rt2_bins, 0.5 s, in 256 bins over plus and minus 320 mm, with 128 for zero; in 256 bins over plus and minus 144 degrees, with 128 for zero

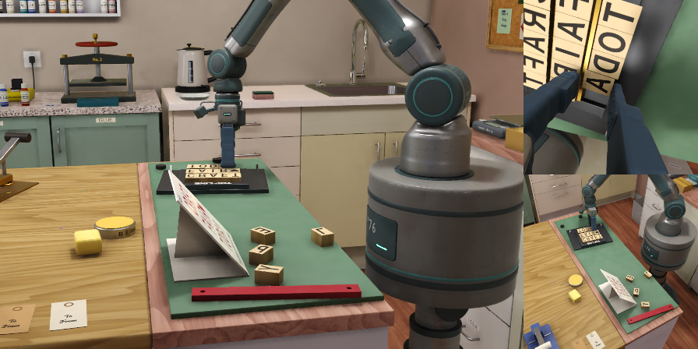R 427 -322 46, 4 15 -99, -24 -96 -15, 44. Base. Camera 817 1267 429, -28 -93 -24, -96 29 0

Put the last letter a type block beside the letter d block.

0 128 128 134 128 128 128 131 128 128 128
